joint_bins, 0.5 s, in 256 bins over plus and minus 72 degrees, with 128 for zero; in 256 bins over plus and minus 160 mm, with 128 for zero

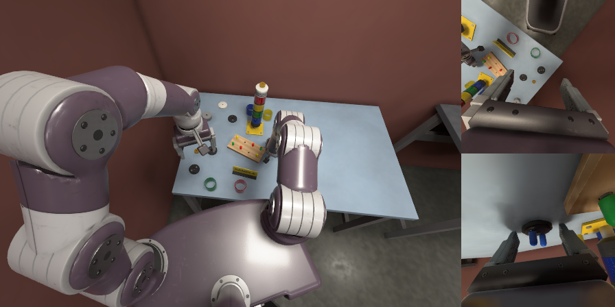R joints 26 80 33 61 20 -37 -3, 493 -453 22, 50 -47 -73, 69 73 0, 82. L joints -35 13 16 108 0 44 35, 350 -16 398, 0 0 -100, 0 100 0, 94. Torso joints 831. Base. Camera 6 -22 950, 47 -15 -87, -30 -95 0

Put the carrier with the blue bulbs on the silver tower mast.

128 128 128 128 128 128 128 130 128 128 128 128 128 128 128 255 128 128 128 128
